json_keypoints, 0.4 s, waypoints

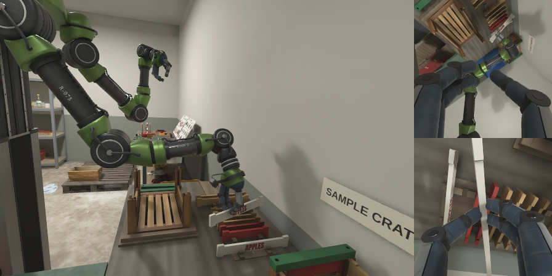R 653 -253 124, 2 5 -100, -36 93 4, 2, tips 0 -9 144, 12 10 146, -12 10 146. L 446 245 596, 17 -61 -77, 74 -44 51, 18, tips 0 18 146, 12 -17 146, -12 -17 147. Base. Camera 393 -850 490, 26 95 -18, 97 -25 6
{"right": {"points": [650.3, -259.1, 243.9, 657.0, -263.4, 123.7, 649.0, -242.5, 124.6], "thumb": [0.0, -9.5, 144.1], "index": [11.5, 10.2, 146.1], "middle": [-11.5, 9.9, 146.3]}, "left": {"points": [425.9, 318.0, 688.4, 460.2, 236.3, 605.3, 432.5, 252.8, 586.1], "thumb": [0.0, 17.8, 145.6], "index": [11.5, -17.0, 146.3], "middle": [-11.5, -16.7, 146.8]}, "base": [0.0, 0.0, 0.000]}

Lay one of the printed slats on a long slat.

{"right": {"points": [607.7, -183.3, 295.8, 613.0, -185.0, 175.5, 598.1, -171.7, 176.4], "thumb": [0.0, 17.9, 127.2], "index": [11.5, -12.6, 134.5], "middle": [-11.5, -14.0, 133.4]}, "left": {"points": [426.3, 318.3, 688.1, 460.8, 236.4, 605.3, 432.7, 253.1, 585.8], "thumb": [0.0, 18.0, 145.2], "index": [11.5, -16.2, 146.6], "middle": [-11.5, -16.4, 146.4]}, "base": [0.1, 0.0, 0.000]}
